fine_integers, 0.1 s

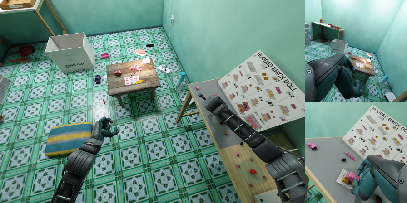R 496 -483 780, 2 -5 -100, 25 -97 6, 4, tips 18 33 106, 18 60 108, 7 44 63, -10 42 56. L 467 120 922, 31 -68 -67, -91 -42 1, 13, tips 18 -27 107, 17 -67 107, 6 -44 74, -10 -40 66. Base. Head -13 60. Camera 225 -15 1515, 49 -11 -87, -23 -97 0
49574,-48315,78046,30627,3842,242,392,1766,3332,10617,1801,6005,10809,665,4441,6303,-984,4221,5591,46739,12013,92179,21333,-13509,9401,1289,1766,-2718,10663,1732,-6651,10742,606,-4362,7388,-979,-4048,6611,0,0,0,-2271,10483

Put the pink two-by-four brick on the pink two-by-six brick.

49555,-48404,77908,30623,3837,239,0,1787,3950,10347,1909,5315,10466,664,4444,6331,-981,4185,5610,46748,12012,92182,21333,-13509,9403,1276,1761,-2717,10663,1703,-6623,10734,575,-4314,7354,-981,-4047,6621,-3,2,-1,-2263,10480
